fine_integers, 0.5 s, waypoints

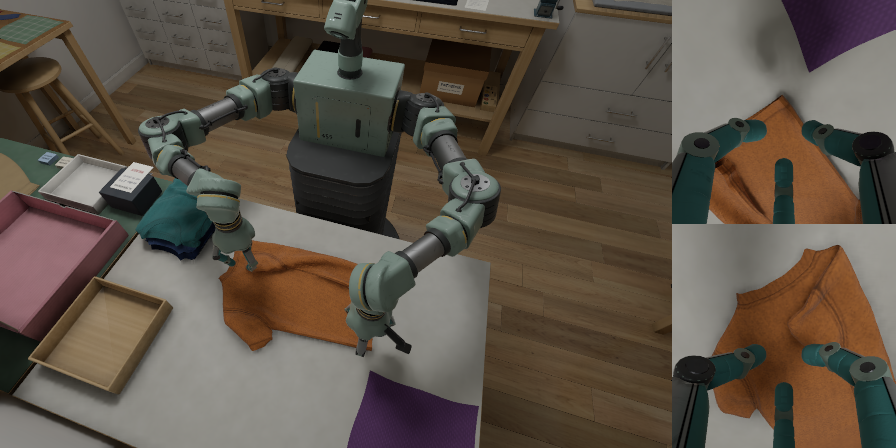R 530 -134 96, 4 -1 -100, -55 83 -2, 37, tips 0 -27 147, 23 13 147, -23 13 147. L 618 212 85, 0 0 -100, 100 0 0, 37, tips 0 27 147, 23 -13 147, -23 -13 147. Base. Camera 886 226 863, -56 -17 -81, -29 96 0
52997,-13394,9635,-8966,29775,-250,3728,0,-2678,14695,2318,1329,14670,-2289,1321,14708,61796,21205,8477,22212,22192,22,3698,0,2670,14703,2321,-1295,14716,-2265,-1317,14692,0,0,0

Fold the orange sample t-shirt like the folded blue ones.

62549,-10467,10075,-17009,25279,-1056,3920,0,-2730,14648,2390,1332,14623,-2387,1420,14612,61805,21227,8473,22208,22189,14,3713,0,2679,14702,2247,-1312,14708,-2271,-1333,14688,0,5,1
